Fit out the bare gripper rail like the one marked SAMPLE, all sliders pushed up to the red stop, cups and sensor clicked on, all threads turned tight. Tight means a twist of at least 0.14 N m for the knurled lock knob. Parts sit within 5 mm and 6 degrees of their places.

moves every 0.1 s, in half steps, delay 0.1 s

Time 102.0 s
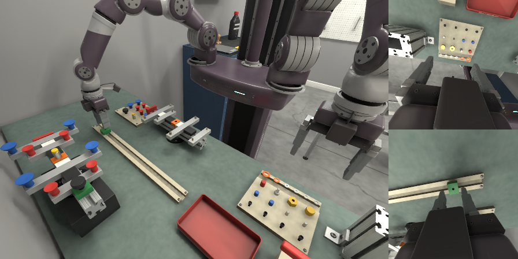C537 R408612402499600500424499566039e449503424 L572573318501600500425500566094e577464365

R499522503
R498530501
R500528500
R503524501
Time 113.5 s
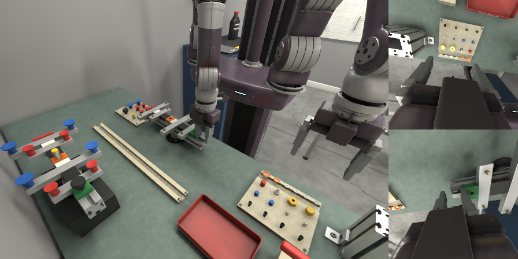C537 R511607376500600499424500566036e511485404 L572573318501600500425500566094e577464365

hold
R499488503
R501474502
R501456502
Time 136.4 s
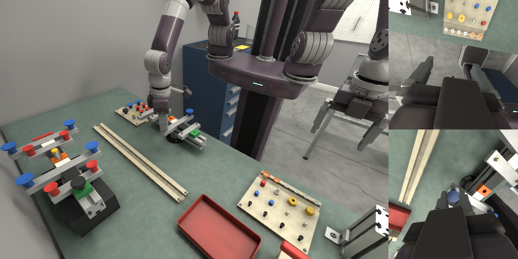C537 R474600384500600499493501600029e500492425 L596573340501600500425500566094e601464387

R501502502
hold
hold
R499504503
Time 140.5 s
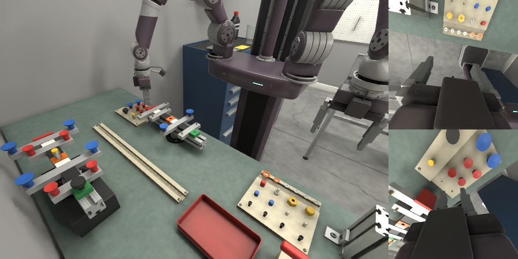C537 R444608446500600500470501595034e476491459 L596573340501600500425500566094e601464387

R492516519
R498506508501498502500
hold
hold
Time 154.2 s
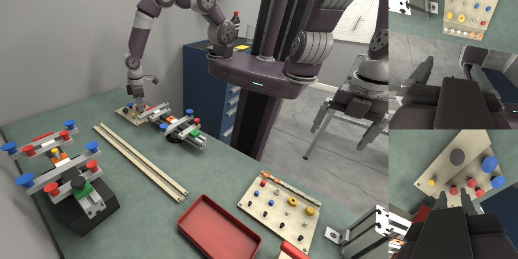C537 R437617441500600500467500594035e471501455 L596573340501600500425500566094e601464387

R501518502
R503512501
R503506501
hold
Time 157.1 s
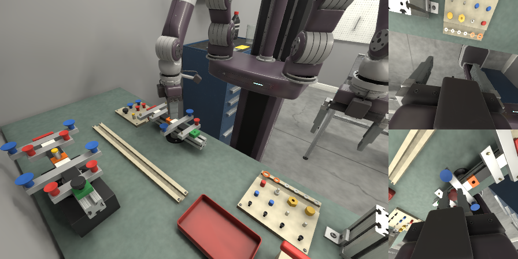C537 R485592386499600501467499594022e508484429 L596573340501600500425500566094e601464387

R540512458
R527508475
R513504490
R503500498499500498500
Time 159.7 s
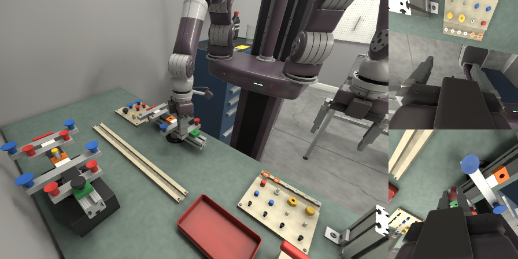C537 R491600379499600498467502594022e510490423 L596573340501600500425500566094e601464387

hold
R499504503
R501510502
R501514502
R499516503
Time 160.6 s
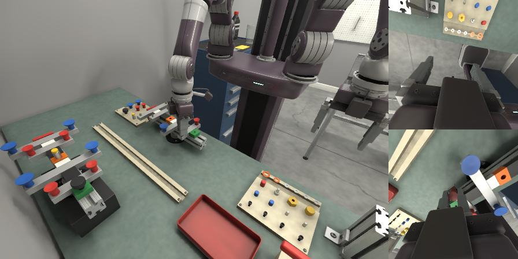C537 R491601379499600497467502594022e509491422 L596573340501600500425500566094e600464386

R502512503
R502504503
R502498503499500498500
R502494503
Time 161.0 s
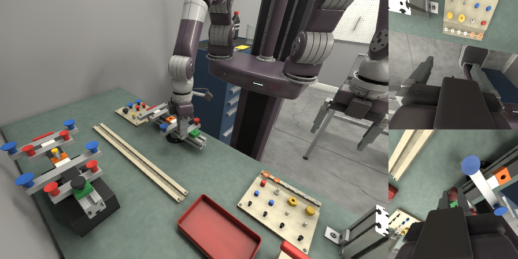C537 R491601379499600497467502594022e509491423 L596573340501600500425500566094e601464387

hold
hold
hold
hold
R499496503502500499510
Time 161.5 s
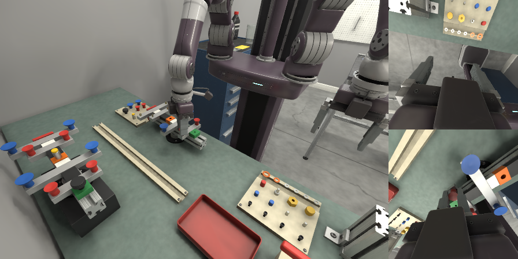C537 R491601379499600497467503594022e510491423 L596573340501600500425500566094e601464387

R499496503502500499509
hold
hold
R499490503
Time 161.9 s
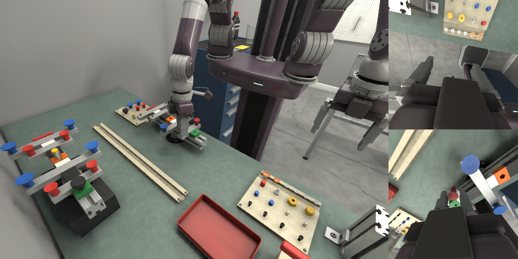C537 R491601379500600497467502594031e509491423 L596573340501600500425500566094e601464387

R499476503
R491468517500498500500
R476468538500494500500
R459474560500490500503
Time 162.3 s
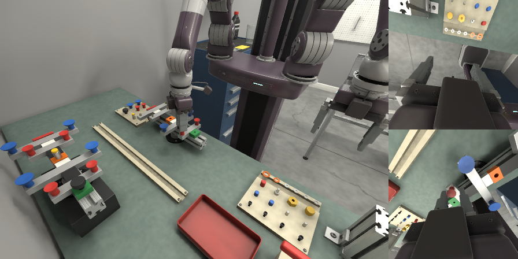C537 R489595382500600497465502594031e509486427 L596573340501600500425500566094e601464387

R447484578500486500500
R439494590501484502500
R436502592503484501500
R436506592503486501500
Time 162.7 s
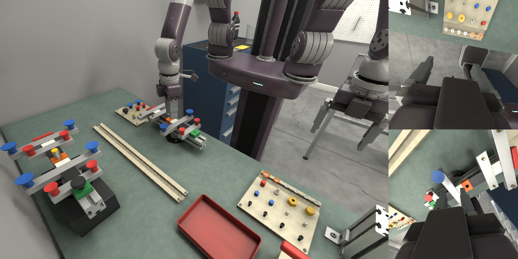C537 R477593400500600497455502589034e502481436 L596573340501600500425500566094e601464387

R436510592503486501500
R436512592501484502500
R436514592501484502500
R437516589502484503500
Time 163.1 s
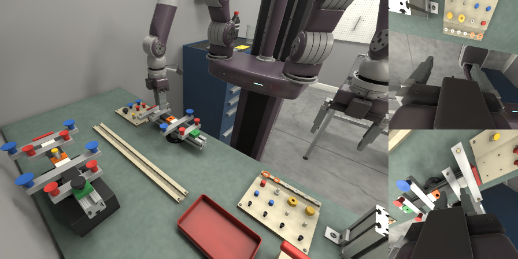C537 R464596419500600498446502584034e494481446 L596573340501600500425500566094e601464387

R438520591504484502500
R439524590503486501500
R438526588503486501500
R436528587502484503500
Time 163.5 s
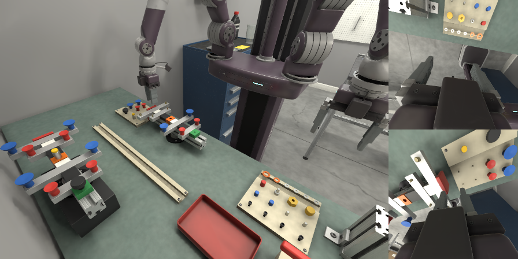C537 R451601438501600499437501577034e484485455 L596573340501600500425500566094e601464387

R438532588502484503500
R445534579503484501500
R452534568503484501500
R464530552501486502500
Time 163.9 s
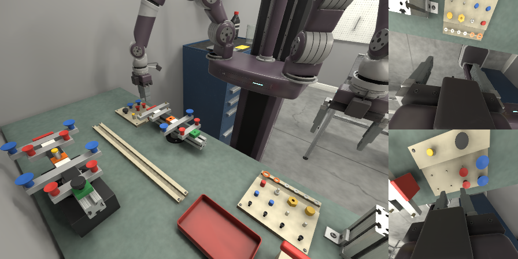C537 R439608454501600500428501569034e474491464 L596573340501600500425500566094e601464387

R477522535502488503500
R488512519
R497504507501498502500
R501500502
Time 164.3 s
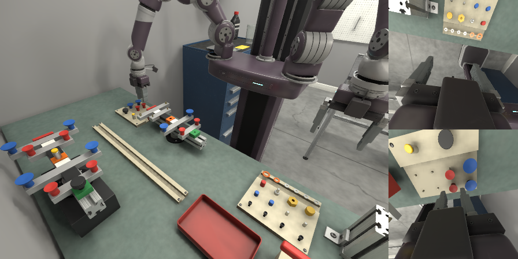C537 R436612459500600500424500565034e472495467 L596573340501600500425500566094e601464387

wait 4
R502498499
hold
hold
R503498501
hold
hold
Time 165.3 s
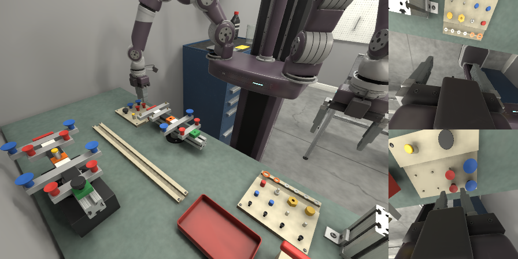C537 R436611459500600500424500565034e472494466 L596573340501600500425500566094e601464387

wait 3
R501512502
R501524502
R501530502500498500500
R501528502
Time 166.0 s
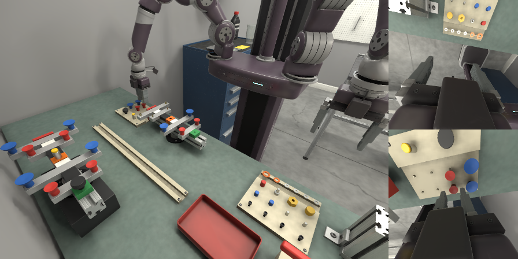C537 R436615459500600500424500565034e470498466 L596573340501600500425500566094e601464387

R502524503500500500500
R501520502
R500512500
hold
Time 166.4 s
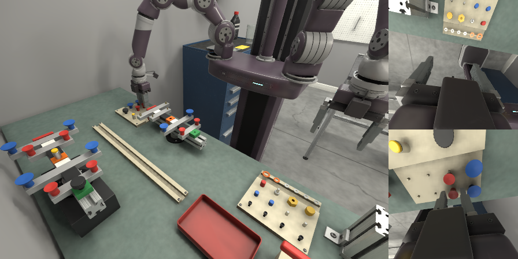C537 R436620459500600500424500565034e468502466 L596573340501600500425500566094e601464387

R503500501
R503500501500500500466
hold
hold
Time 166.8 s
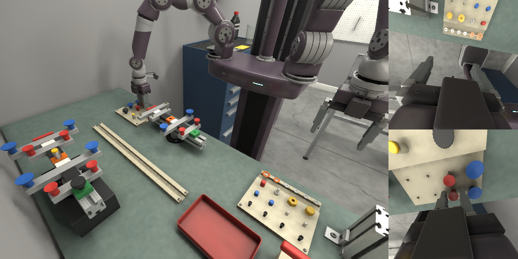C537 R436621459500600500424500565022e468502466 L596573340501600500425500566094e601464387

hold
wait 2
R501484502
R503470501
R510458494
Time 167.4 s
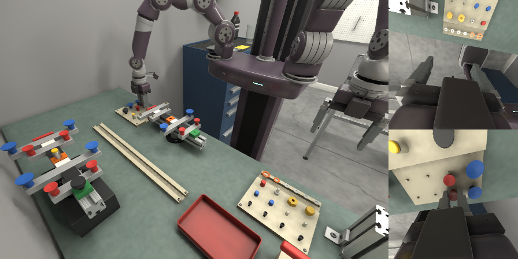C537 R436619459500600500424500565021e469499466 L595573340501600500425500566094e601464387

R520452483
R538448466
R553444452
R564444443
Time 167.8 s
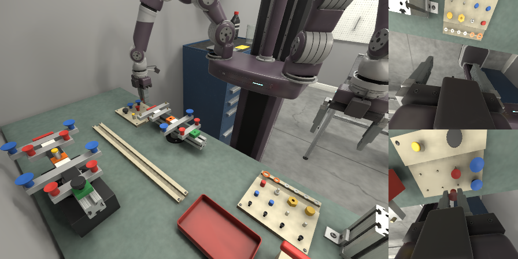C537 R441609454499600501424499565021e477489462 L596573340501600500425500566094e601464387

R566448439
R570452437
R569456436
R572462434
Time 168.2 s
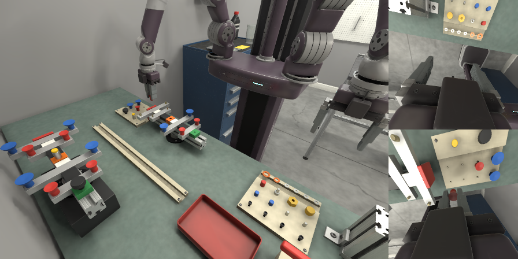C537 R455598440499600501424499565021e489480456 L596573340501600500425500566094e601464387

R570470435
R563482441
R555492451
R539500468
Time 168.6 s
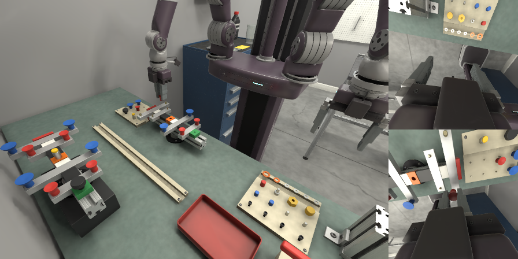C537 R469593427499600501424499565021e498476450 L596573340501600500425500566094e600464387

R524504481
R509502492
hold
hold
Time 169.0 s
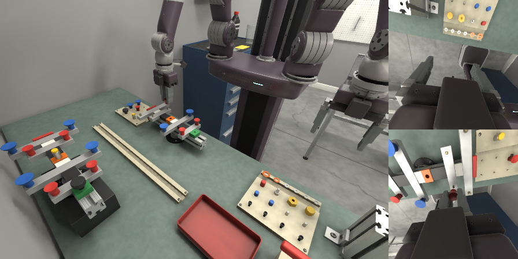C537 R473593423500600500424500565021e500477448 L596573340501600500425500566094e601464386

hold
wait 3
R502500503
hold
hold
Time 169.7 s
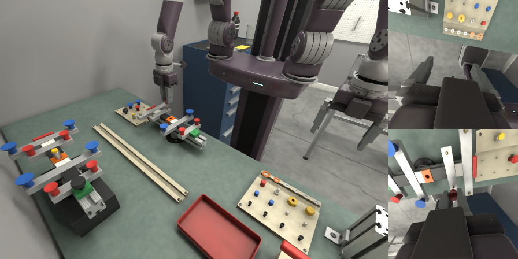C537 R473594423500600500424500565021e499477448 L596573340501600500425500566094e601464386

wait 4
R499506503e490500494 Le500502500
R499514503
R499520503
R499522503
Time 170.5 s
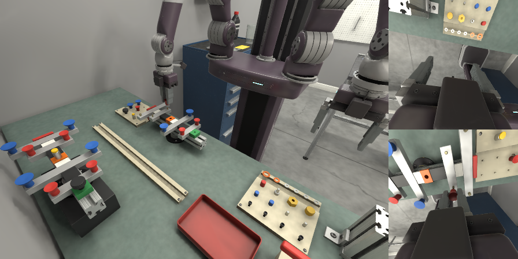C537 R473596423500600500424500565021e497478446 L596573340501600500425500566094e601465387

R499518503
R501514502
hold
R501502502
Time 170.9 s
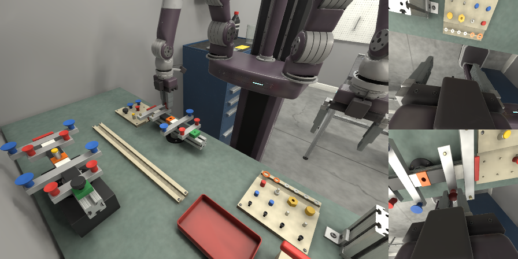C537 R473600423500600500424500565021e496480445 L596573340501600500425500566094e601464387

hold
hold
R501504502
R501510502
R501512502
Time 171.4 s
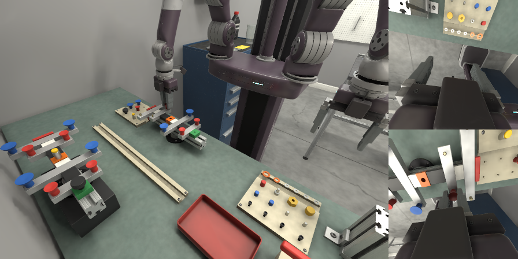C537 R473601423500600500424500565021e496481444 L596573340501600500425500566094e601464387

R501514502
R501520502
R501522502
R501520502501500497500
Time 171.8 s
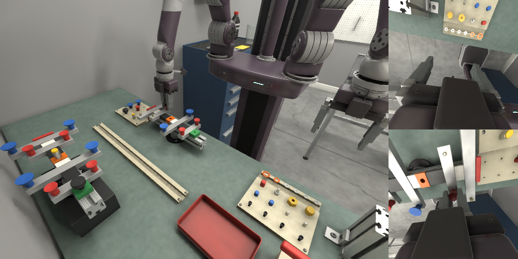C537 R473601423499600500424499565021e495481444 L596573340500600500425500566094e601464386

hold
R499512503
R501504502
R501498502
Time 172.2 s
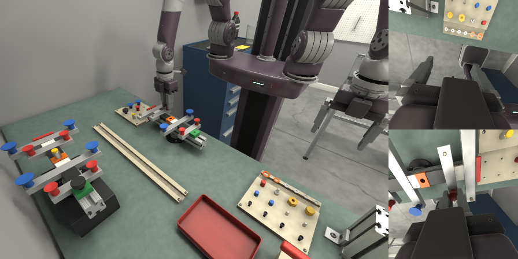C537 R473601423500600500424500565021e495481444 L596573340501600500425500566094e601465387

R501494502
R502494503
hold
hold
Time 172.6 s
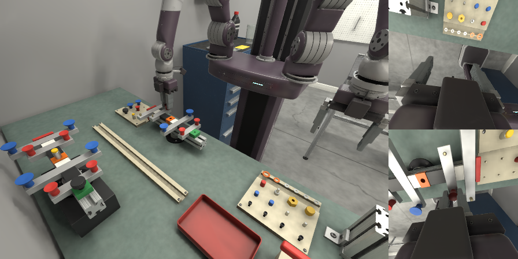C537 R473601423501600501424500565021e496481445 L596573340501600500425500566094e601465387

hold
R501498502
hold
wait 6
R501498502500500500510
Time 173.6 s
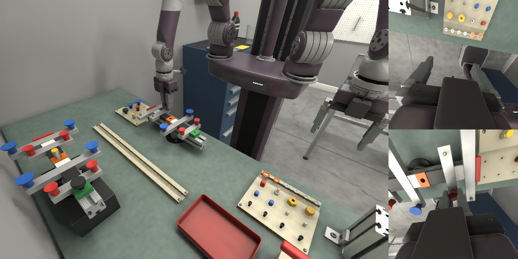C537 R473601423501600500424500565021e495481445 L596573340501600500425500566094e601464387

hold
hold
hold
R501496502
R499482503
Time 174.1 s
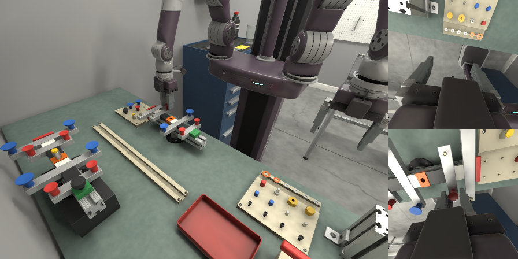C537 R473601423501600501424500565031e496481445 L596573340501600500425500566094e601464387

R492468507
R469466523
R444472538498500501504
R423490551
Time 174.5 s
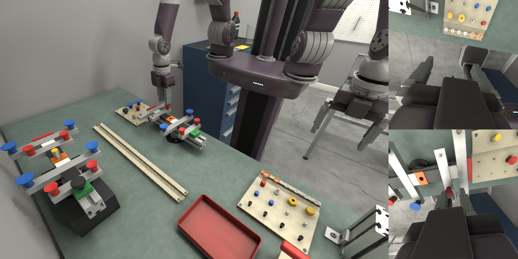C537 R467594428500600500424500565035e495477450 L596573340501600500425500566094e601464387

R411508558
R408524560
R409534559
R413542557
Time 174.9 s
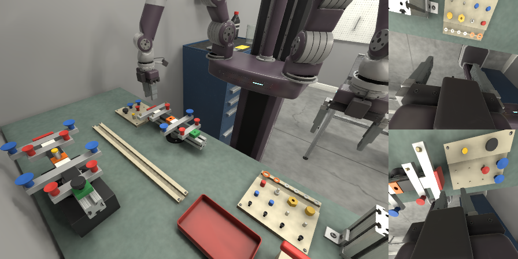C537 R448599440501600500424501565035e483483456 L596573340501600500425500566094e601465387

R416546555
R429548549
R444544538
R462534525
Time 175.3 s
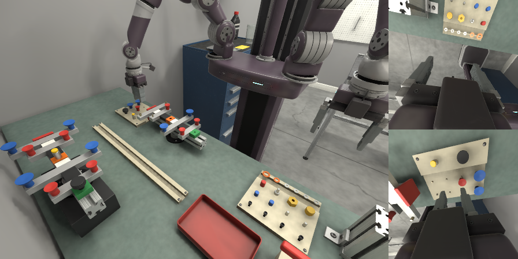C537 R433608450501600500424501565035e471494461 L595573340501600500425500566094e601464387

R479520515
R492508507
R499502503
hold
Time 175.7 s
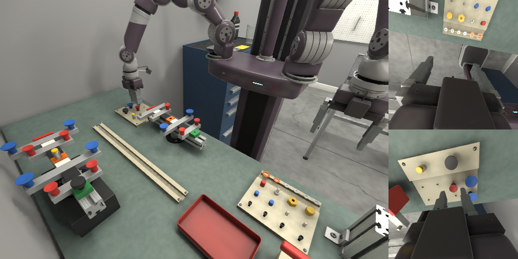C537 R430611452501600500424500565035e469498462 L596573340501600500425500566094e601464387

R501498502501500502500
R501498502
hold
hold
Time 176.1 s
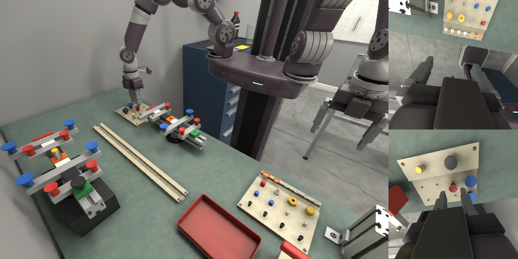C537 R430611451500600501424500565035e469497462 L596573340501600500425500566094e601464387

hold
R502498499
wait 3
R501510502
R503524501
R503530501
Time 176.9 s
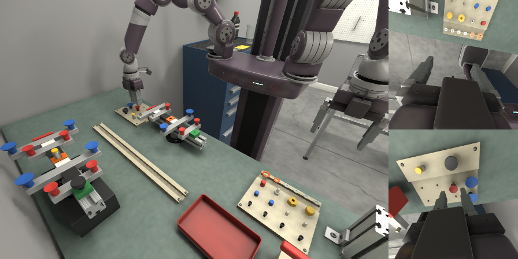C537 R430613451500600501424500565035e469498462 L596573340501600500425500566094e601464387

R500530500
R500524500
R503520501
R503512501
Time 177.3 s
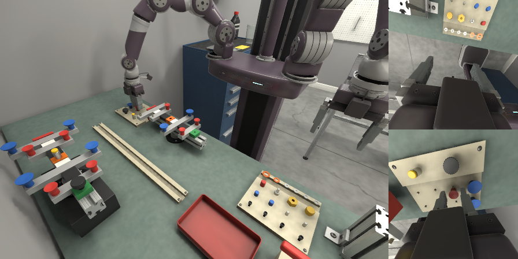C537 R430620451500600500424500565035e467504461 L596573340501600500425500566094e601464387

hold
R501500502
R501498502500500500465
hold
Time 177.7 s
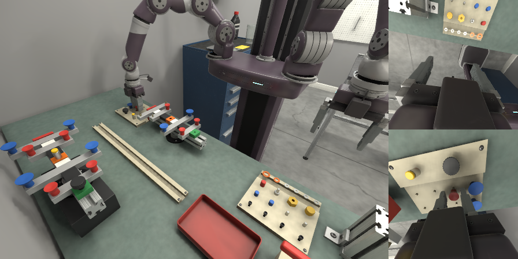C537 R430621451500600501424500565023e466505461 L596573340501600500425500566094e601464387

hold
hold
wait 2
R501484502
R502470499
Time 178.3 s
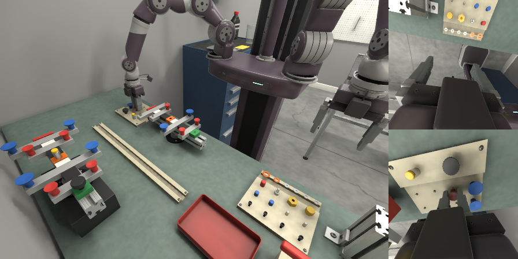C537 R430621451500600501424500565021e467504461 L596573340501600500425500566094e601464387

R508458490
R517454478
R531448458
R544444441
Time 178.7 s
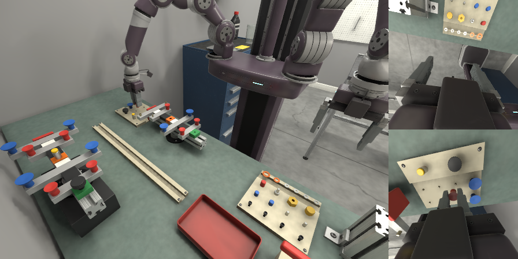C537 R432612448500600501424499565021e471496459 L596573340501600500425500566094e601464387

R551442430
R554446426
R556452422
R556456422
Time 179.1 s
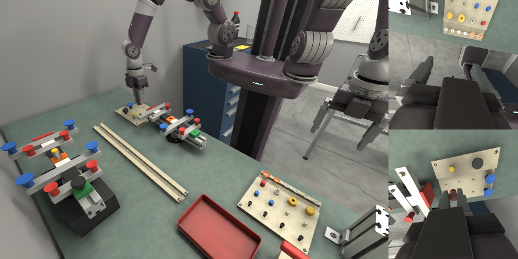C537 R442600433499600501424499565021e482487451 L596573340501600500425500566094e601464387

R558462421
R556468422
R550480428
R543492439
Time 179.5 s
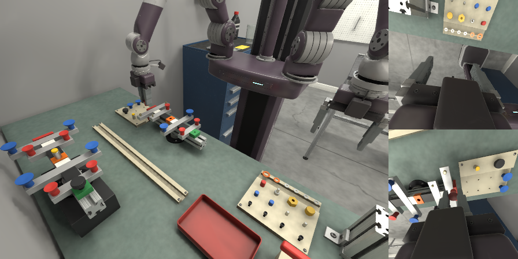C537 R453593416499600501424499565021e490483443 L596573340501600500425500566094e601464387

R531500458
R518504475
R508504490
hold
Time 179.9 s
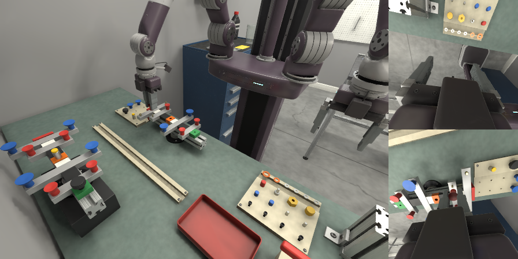C537 R459593407500600501424499565021e492484440 L596573340501600500425500566094e601464387

hold
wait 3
R499498503
hold
hold
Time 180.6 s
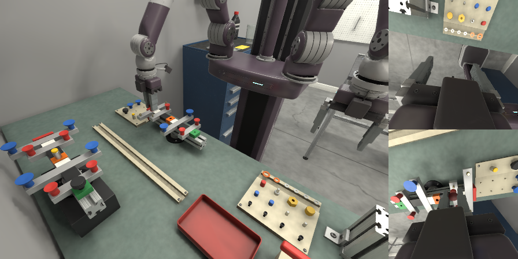C537 R459593408500600501424500565021e492484440 L596573340501600500425500566094e601464387

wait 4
R499508503
R499516503499500498500
R499522503
R499522503
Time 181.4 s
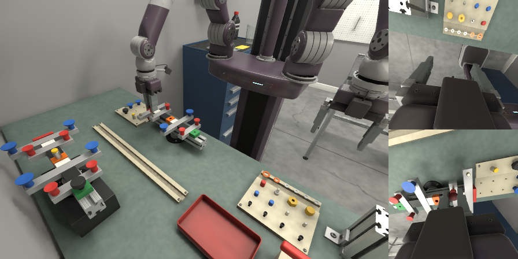C537 R459596408501600500424500565021e491486439 L596573340501600500425500566094e601464387

R501520502
R501514502
R501506502
hold
